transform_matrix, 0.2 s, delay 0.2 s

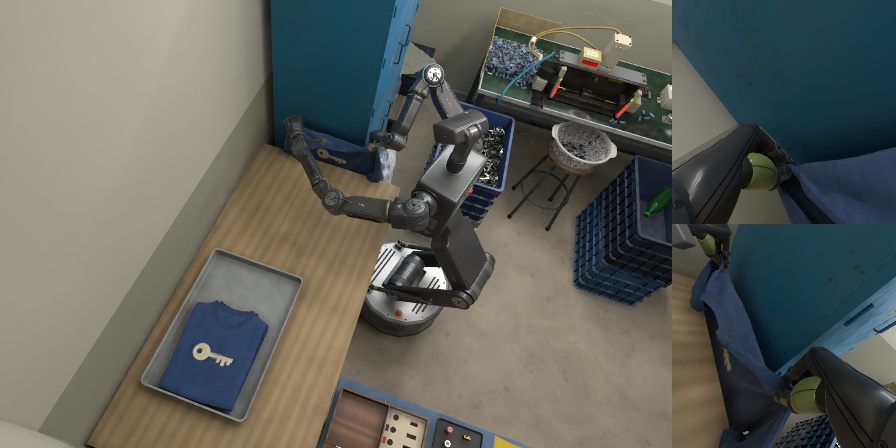R 399 -83 966, 12 -8 -99, 83 -53 14, 0, tips 15 41 125, 22 53 126, 3 47 125, -12 47 121, -28 49 109. L 744 32 970, 49 -43 -76, -56 51 -65, 0, tips 12 -43 124, 22 -49 125, 3 -52 126, -12 -47 122, -28 -48 109. Base. Camera -153 1213 2490, 25 -48 -84, -81 -58 9
right matrix: 0.538 0.834 0.121 0.399 0.843 -0.532 -0.079 -0.083 -0.002 0.145 -0.989 0.966; gripper: 0.000; thumb: 0.015 0.041 0.125; index: 0.022 0.053 0.126; middle: 0.003 0.047 0.125; ring: -0.012 0.047 0.121; little: -0.028 0.049 0.109
left matrix: -0.668 -0.564 0.486 0.744 -0.744 0.509 -0.432 0.032 -0.004 -0.651 -0.759 0.970; gripper: 0.000; thumb: 0.012 -0.043 0.124; index: 0.022 -0.049 0.125; middle: 0.003 -0.052 0.126; ring: -0.012 -0.047 0.122; little: -0.028 -0.048 0.109
base: 0.000 0.000 0.000

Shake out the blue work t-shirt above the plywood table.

right matrix: 0.538 0.839 0.079 0.385 0.843 -0.536 -0.045 -0.039 0.004 0.090 -0.996 0.909; thumb: 0.020 0.077 0.106; index: 0.018 0.029 0.116; middle: 0.005 0.038 0.121
left matrix: -0.671 -0.580 0.461 0.731 -0.741 0.526 -0.417 0.076 0.000 -0.622 -0.783 0.912; thumb: 0.020 -0.077 0.107; index: 0.018 -0.029 0.116; middle: 0.005 -0.041 0.120
